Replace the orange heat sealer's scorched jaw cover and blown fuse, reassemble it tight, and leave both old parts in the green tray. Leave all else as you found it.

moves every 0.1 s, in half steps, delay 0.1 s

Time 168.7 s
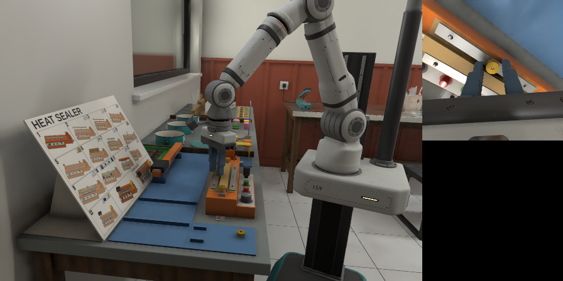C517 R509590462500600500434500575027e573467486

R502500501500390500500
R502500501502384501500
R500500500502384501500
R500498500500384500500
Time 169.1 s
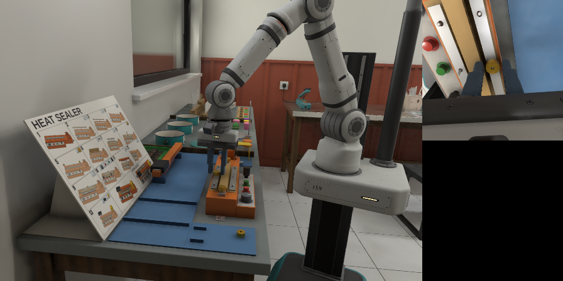C517 R509590463500600500400500504027e573467486

R500500500500384500500
R499500502500384500500
R500500500502384501500
R500500500502386501500
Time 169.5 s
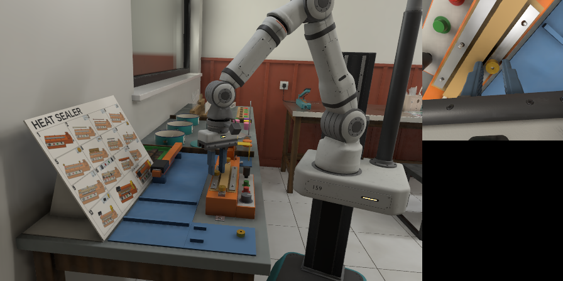C517 R509590463500600500430500429027e573467486

R500500500500386500500
R500500500500384500500
R500500500500384500500
R500498500502384501500
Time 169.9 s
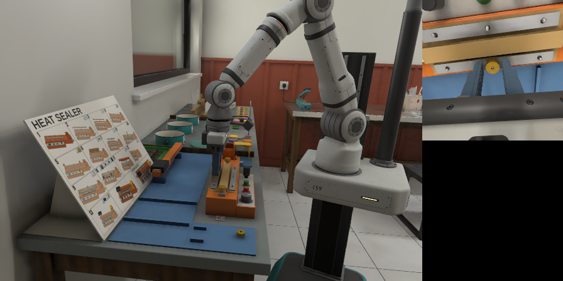C517 R509590463500600500506500400027e573467486

R500498500502384501500
R500500500500384500500
R500500500500384500500
R500500500502384501500
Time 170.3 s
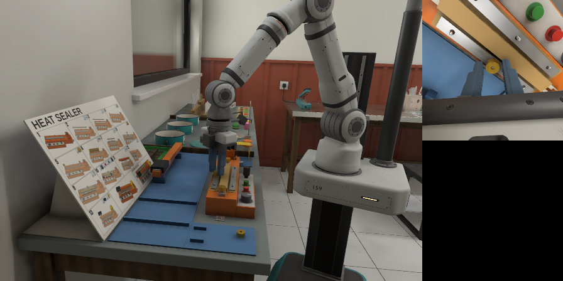C517 R509590463500600499578500437027e573467486

R500500500502384501500
R500500500500386500500
R499500502500386500500
R500500500500384500500
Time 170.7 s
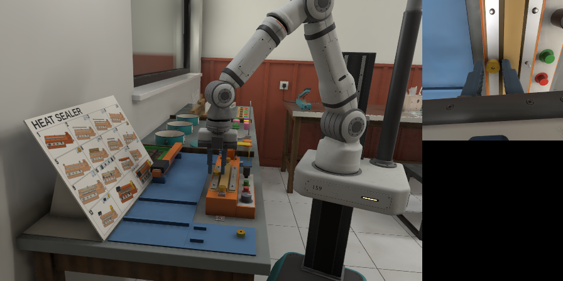C517 R509590463500600500599500515027e573467486

R502498501502384501500
R500498500502384501500
R500500500500384500500
R500500500500392500473
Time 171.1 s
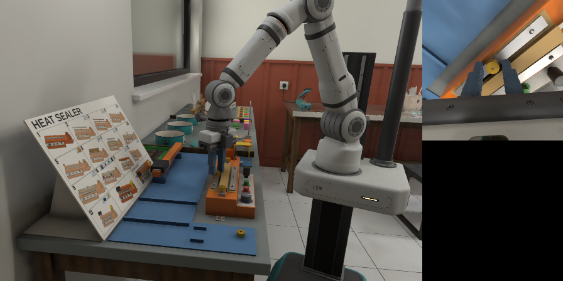C517 R509590463500600500555500584027e573467486

R500500500500432500500
R500500500500482500500
R500500500500542500500
R500500500500588500500
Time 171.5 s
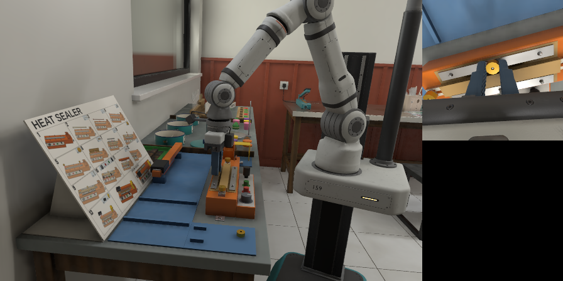C517 R509590463500600500539500592018e573467486

R500500500500610500500
R500500500498616499500
R501500498498616499500
R501500498500616500500
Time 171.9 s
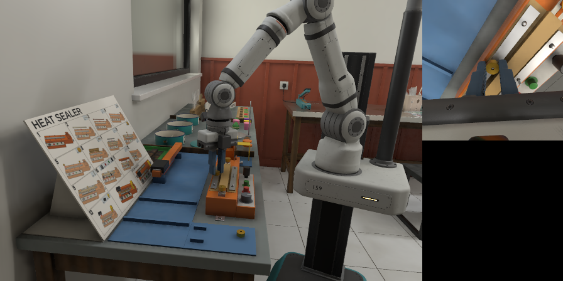C517 R509590463500600500594500535018e573467486

R500500500500616500500
R500500500500616500500
R498500499500616500500
R498500499500614500500
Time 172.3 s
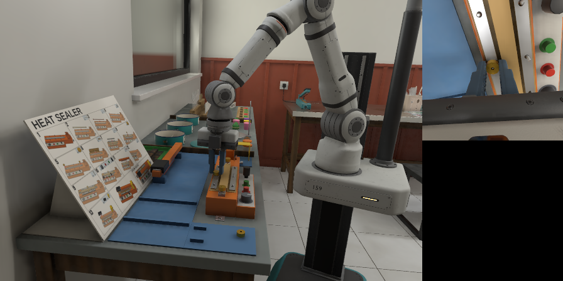C517 R509590463500600500589500454018e573467486

R498500499497614501500
R498500499497616501500
R498500499500616500500
R498500499500616500500
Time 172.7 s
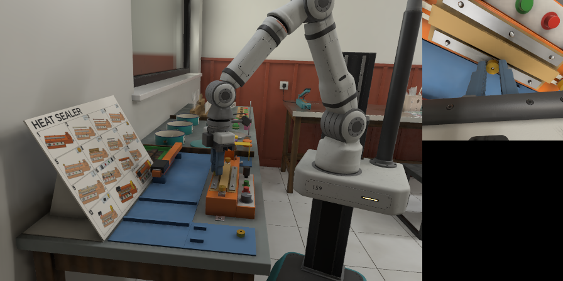C517 R509590463500600500526500403018e573467486

R498500499500616500500
R497500501498616499500
R497500501497616501500
R497500501499616502500
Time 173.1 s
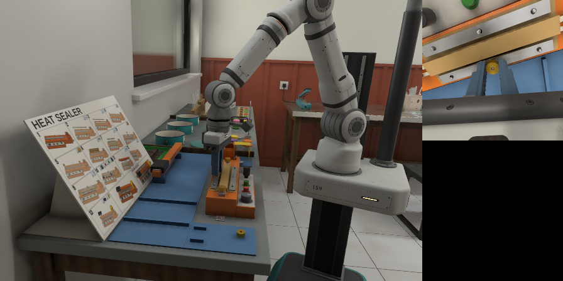C517 R509590463500600500445500416018e573467486

R497498501500616500500
R499498502500616500500
R499498502500616500500
R499498502500614500500
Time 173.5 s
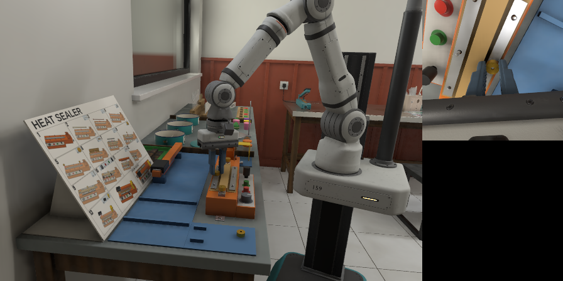C517 R509590462500600500401500484018e573467486

R499498502500614500500
R499498502500616500500
R499498502500616500500
R499498502500608500500
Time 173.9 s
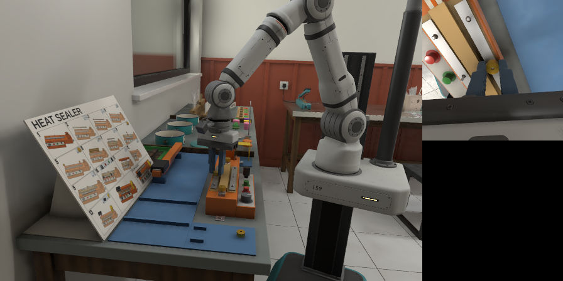C517 R509590462500600500422500562018e573467486

R499498502500570500500
R502498501500528500500
hold
hold
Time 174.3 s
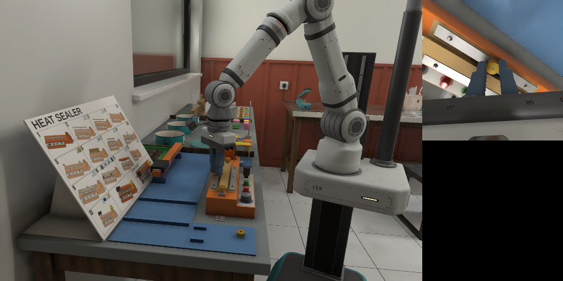C517 R509590463500600500445500583018e573467486

R502498501500498500510
R502500501500490500500
R502500501500454500500
R500500500500412500500
R498500499500390500500
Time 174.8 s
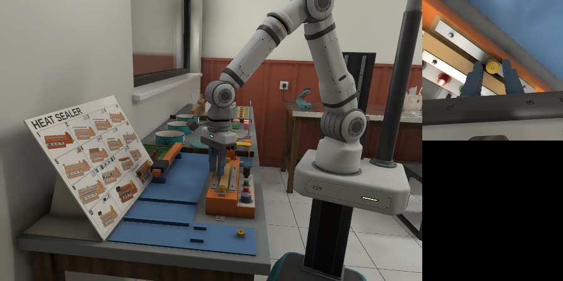C517 R509590463500600500428500569028e573467486

R500500500502386501500
R500500500502384501500
R500498500500384500500
R500498500500384500500
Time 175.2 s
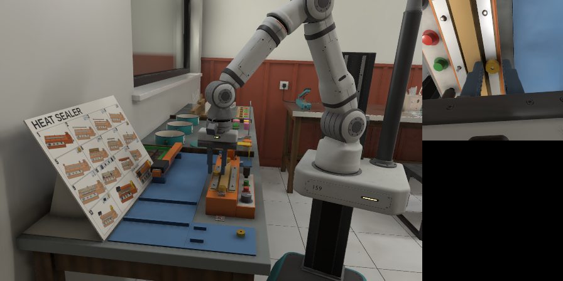C517 R509590463500600500400500494028e573467486

R500500500500384500500
R500500500500384500500
R499500502500384500500
R499500502500384500500
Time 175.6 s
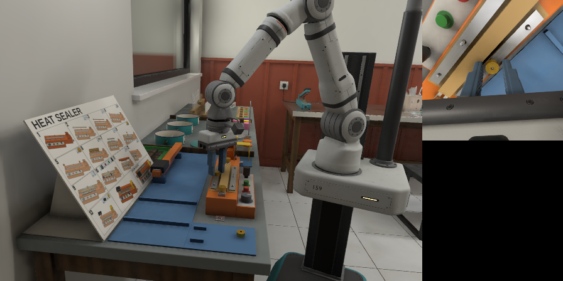C517 R509590463500600500438500422028e573467486

R500500500500386500500
R500500500502386501500
R500500500502384501500
R502498501500384500500
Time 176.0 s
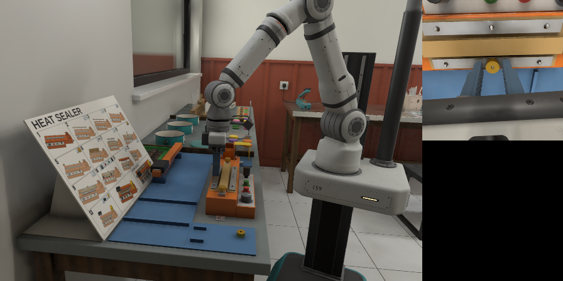C517 R509590463500600500516500401028e573467486

R500500500500384500500
R500500500500384500500
R501500498502384501500
R500500500502384501500
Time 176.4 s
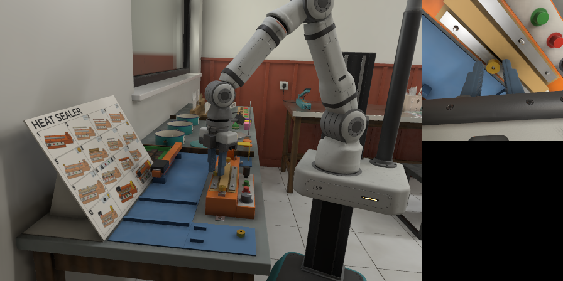C517 R509590463500600500584500446028e573467486

R500500500500384500500
R500500500500386500500
R500498500500386500500
R502498501500384500500
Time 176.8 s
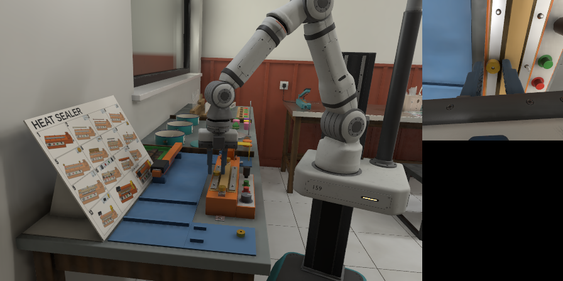C517 R509590463500600500597500525028e573467486

R500500500500384500500
R500500500499384502500
R500500500501392503472
R499500502502432501500
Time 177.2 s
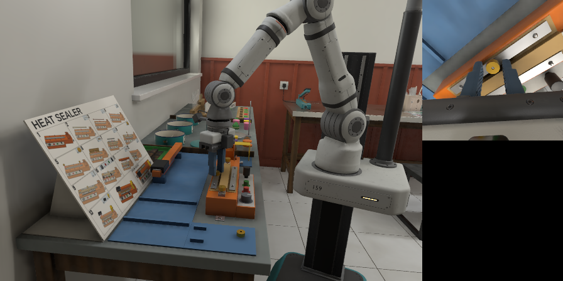C517 R509590463500600499546501589028e573467486

R500500500500482500500
R500500500498542499500
R500498500500588500500
R500498500500610500500
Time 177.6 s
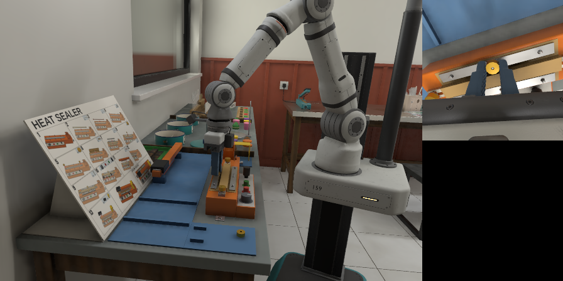C517 R509590463500600500547500588018e573467486

R500498500500614500500
R500498500498616499500
R500498500498616499500
R500498500498616499500
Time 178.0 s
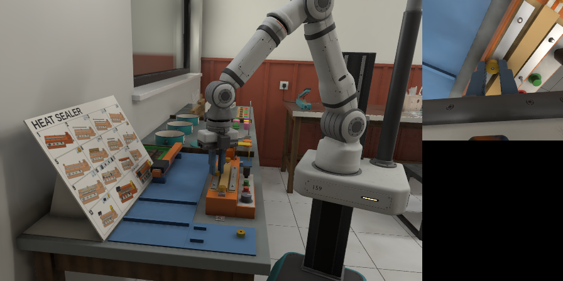C517 R509590463500600500597500525018e573467486

R500498500500616500500
R500498500500616500500
R498498499498616499500
R498498499498616499500
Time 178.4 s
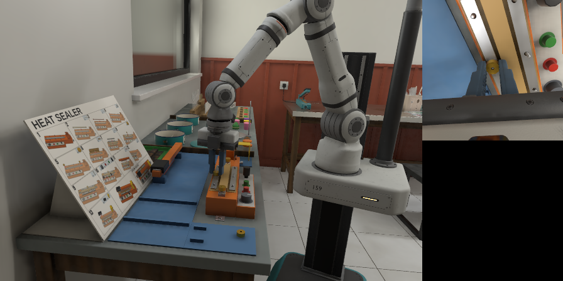C517 R509590463500600500583500445018e573467486

R498498499498616499500
R498498499500616500500
R498498499500616500500
R498498499498616499500
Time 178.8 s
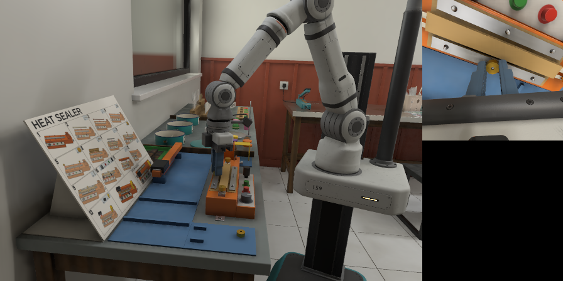C517 R509590463500600500515500401018e573467486

R498498499498614499500
R497498501499614502500
R499498502499616502500
R499498502500616500500
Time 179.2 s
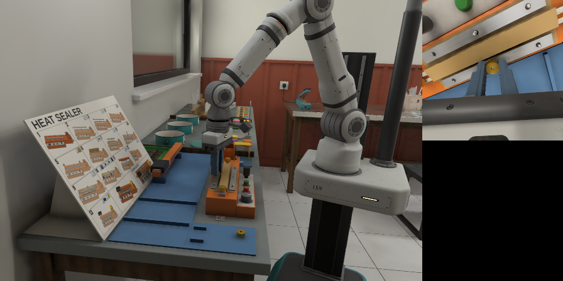C517 R509590463500600500437500422018e573467486

R499498502500616500500
R499498502500616500500
R499498502500616500500
R499498502499616502500
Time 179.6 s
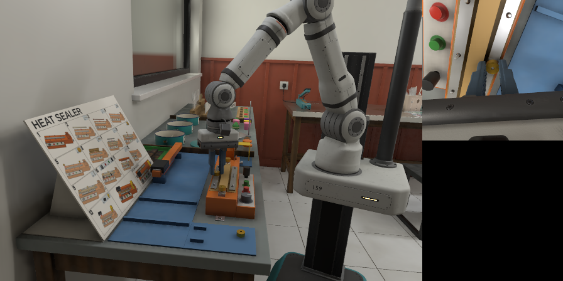C517 R509590463500600500400500494018e573468486

R499498502499616502500
R499498502500616500500
R499498502500608500500
R500498500500568500500
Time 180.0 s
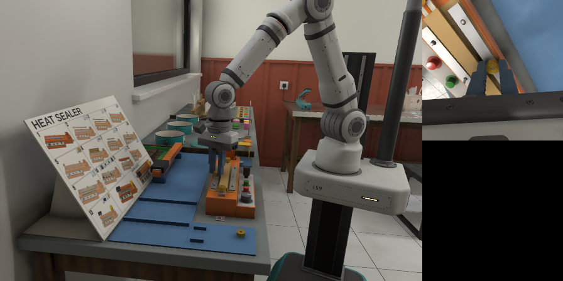C517 R509590463500600500429500570018e573468486

R500498500500526500500
hold
hold
hold
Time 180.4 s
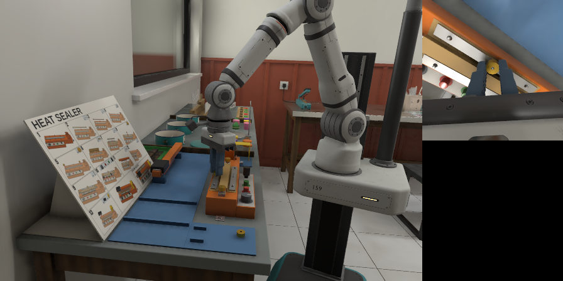C517 R509590463500600500444500583018e573468486

hold
R500496500
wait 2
R500496500500500500510
R500496500500492500500
R500496500500454500500
R502496501500412500500
R502500501500390500500
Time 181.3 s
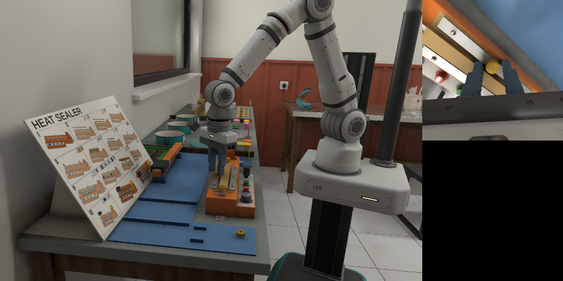C517 R509589463500600500421500562028e573467486

R500500500500386500500
R500500500500384500500
R500500500500384500500
R501500503500384500500
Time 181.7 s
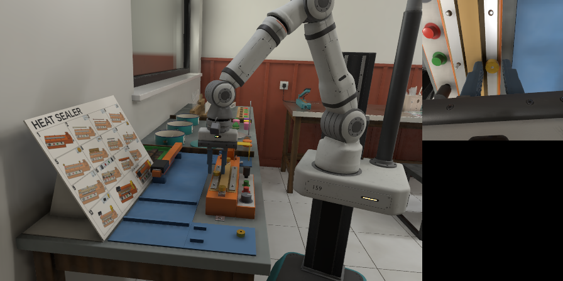C517 R509589463500600500401500483028e573467486

R499500502500384500500
R500500500502384501500
R500500500502386501500
R500500500500386500500
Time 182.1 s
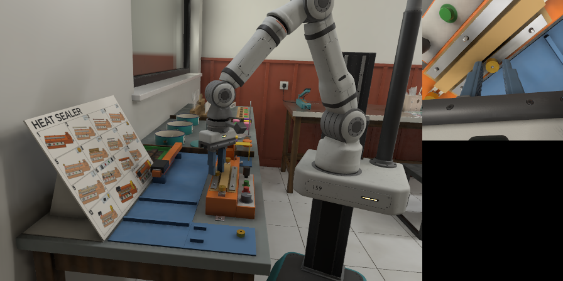C517 R509590463500600500446500416028e573467486

R500500500500384500500
R500500500500384500500
R500498500502384501500
R500498500502384501500
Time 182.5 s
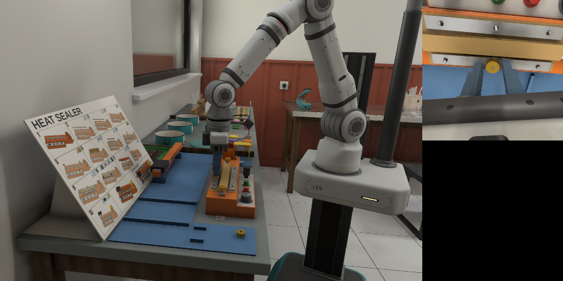C517 R509590463500600500526500403028e573467486

R500500500500384500500
R500500500500384500500
R500500500500384500500
R502500501502384501500
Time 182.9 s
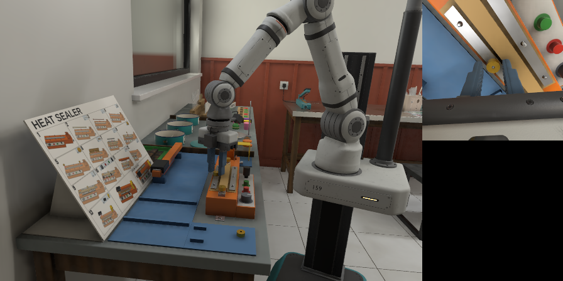C517 R509590463500600500589500455028e573467486

R500500500502386501500
R500500500500386500500
R500500500500384500500
R500500500500384500500
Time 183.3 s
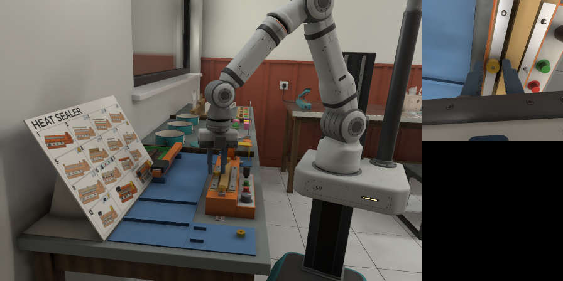C517 R509590463500600500594500535028e573467486

R500498500502384501500
R500498500500384500500
R500500500500392500473
R500500500500432500500
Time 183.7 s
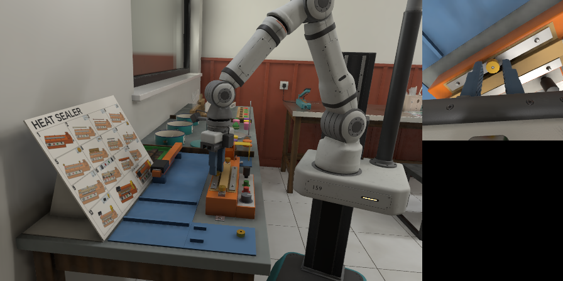C517 R509589463500600500538500592028e573467486

R500500500499482502500
R502500501499540502500
R500500500500584500500
R500500500498604499500
